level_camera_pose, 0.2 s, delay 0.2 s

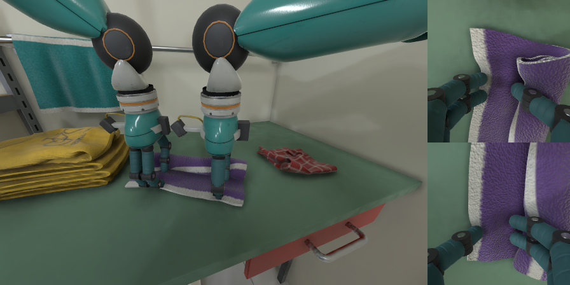R 12 194 238, 1 100 10, 10 -10 99, 31, tips 0 -27 144, 12 20 146, -12 21 146. L -120 193 265, 2 99 11, 13 -11 99, 27, tips 0 23 144, 12 -21 146, -12 -21 145. Base. Head 0 24. Camera 1074, 0 41 91, 100 0 0
R503548309501600510510490599031t500500500i500500500m500500500 L470548316502599511513489599027t500500500i500500500m500500500 B500500500 E500500

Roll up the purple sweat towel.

R503544307501599510510490599036t500500502i500505501m500505501 L470543314502599511513489599035t500504501i500496501m500496501
